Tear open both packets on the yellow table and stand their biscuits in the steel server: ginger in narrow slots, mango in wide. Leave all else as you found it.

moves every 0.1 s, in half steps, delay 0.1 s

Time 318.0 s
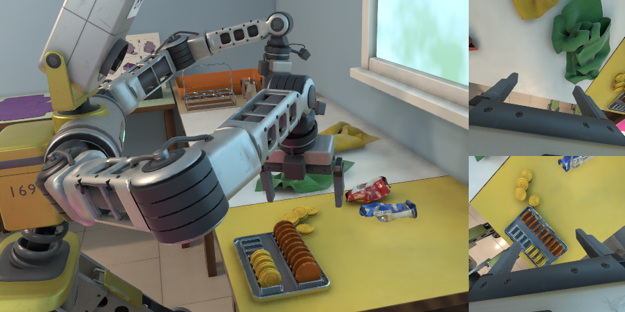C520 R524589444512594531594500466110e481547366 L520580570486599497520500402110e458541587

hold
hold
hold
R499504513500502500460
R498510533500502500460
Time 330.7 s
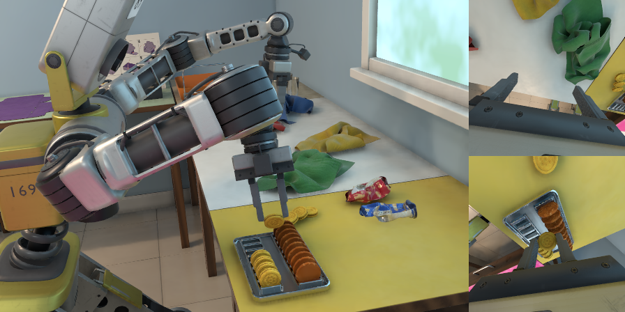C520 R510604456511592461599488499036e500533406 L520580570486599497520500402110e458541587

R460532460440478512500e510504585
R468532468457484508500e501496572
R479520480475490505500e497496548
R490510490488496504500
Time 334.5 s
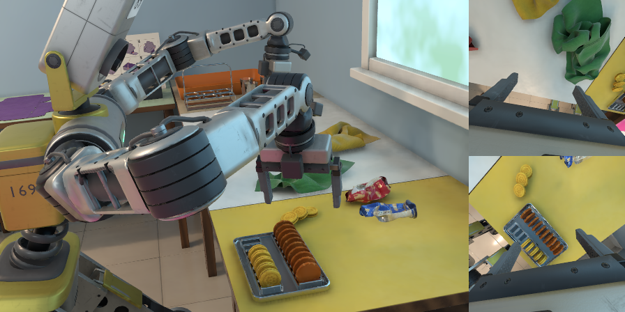C520 R523590444511596527594499467110e480542368 L520580570486599497520500402110e458541587

R503500501504502499500
hold
hold
hold
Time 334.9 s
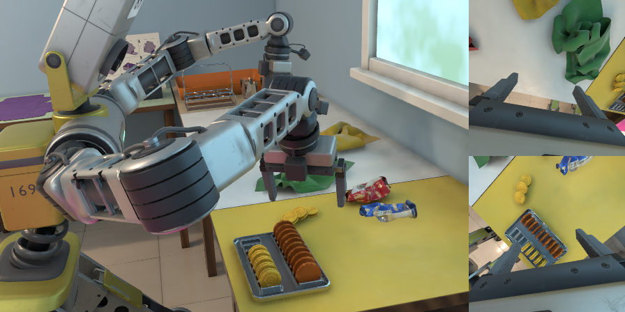C520 R525589444512594533594500465110e479543366 L520580570486599497520500402110e458541587

R499500503502490499460
R498500508504480499460
R498504518509462499460
R497508531513444498479e518508512
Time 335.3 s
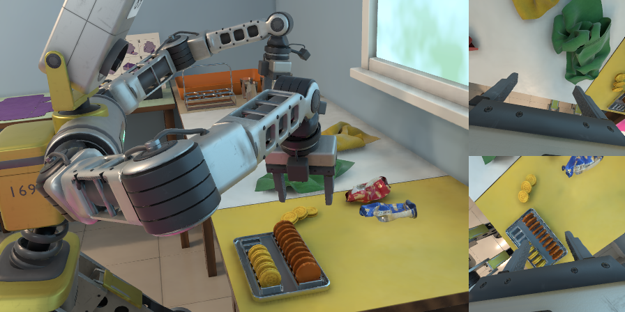C520 R524589446509593536597500475069e479544366 L520580570486599497520500402110e458541587

R497512541516434499500
R497512546516432499500
R497512546516430499500
R496512544518430497500
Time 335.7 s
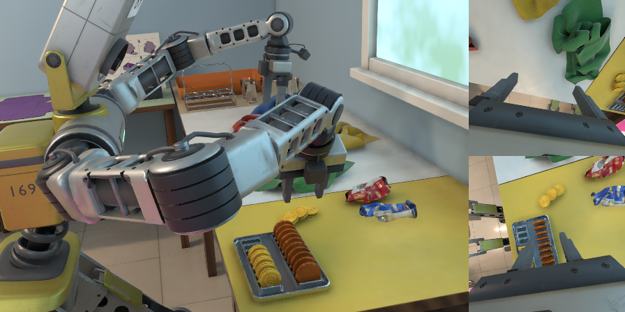C520 R524592454490588546597500522049e485547370 L520580570486599497520500402110e458541587

R495514542518430497500
R495514542516432499500
R497512541516432499500e543512563
R497512541518430497500
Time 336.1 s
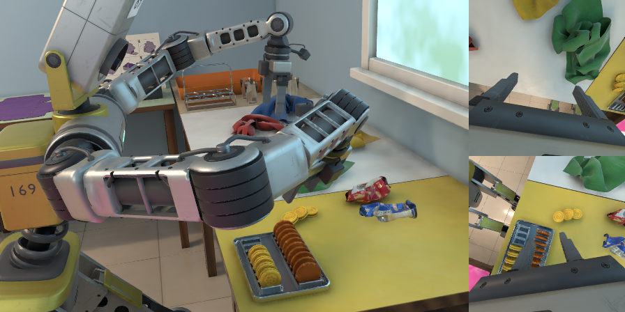C520 R523594463467583545574493567049e495552380 L520580570486599497520500402110e458541587

R497514538517430496500
R497514538517430496500
R499514537516432499500
R500518539516432499500
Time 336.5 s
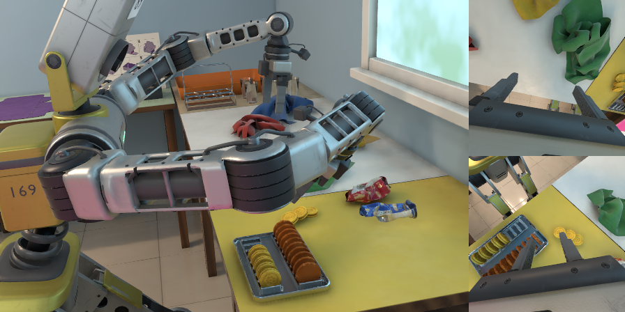C520 R522597472447578533531482593049e503555396 L520580570486599497520500402110e458541587

R501536543515438497500
R501550548513446498500
R503548539509462499500
R501536526506478498500
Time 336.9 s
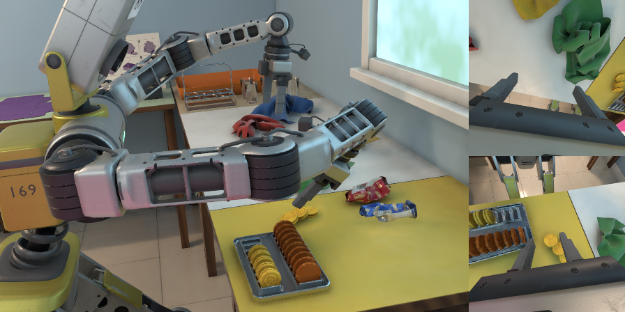C520 R522605481437576516490472595049e508561417 L520580570486599497520500402110e458541587

R501520512503490498500
hold
hold
hold
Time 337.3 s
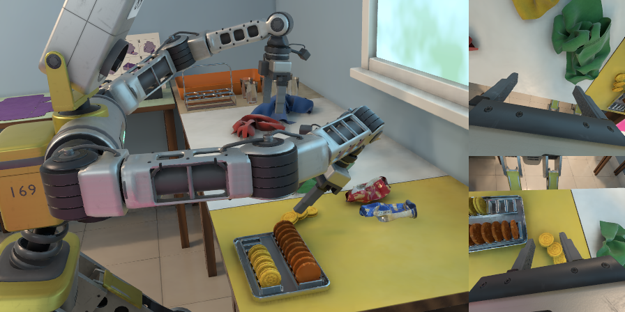C520 R522609483437576513483470594049e508564423 L520580570486599497520500402110e458541587

hold
R497504502496508498500
R493510505492518496500
R489518505490528492500e498492462
R486522507489534491500e497490453
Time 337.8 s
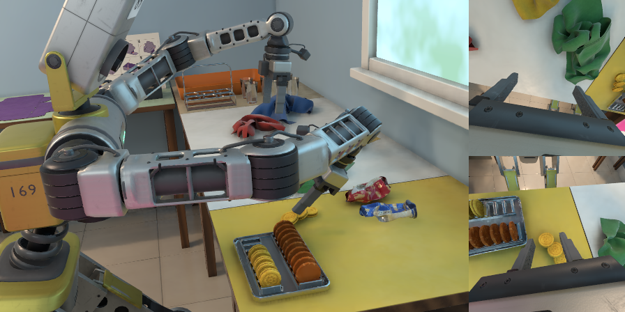C520 R522610484439578515489473596049e508564421 L520580570486599497520500402110e458541587

R487528506490530492500e497496463 Le498494501
R491532504494522495500
R496530501496512498500
R500522500499504498500
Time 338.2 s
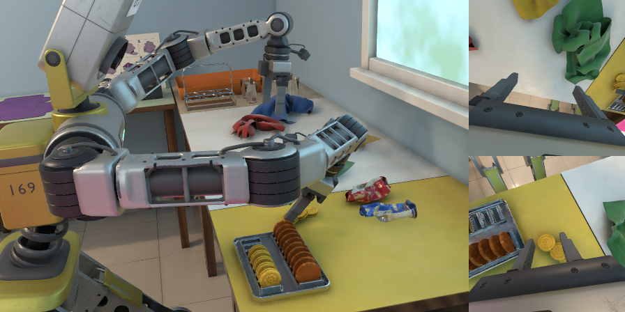C520 R519616485447582521508480598049e508563414 L520580570486599497520500402110e458541587

hold
R500504500500500500485
R500500500
hold
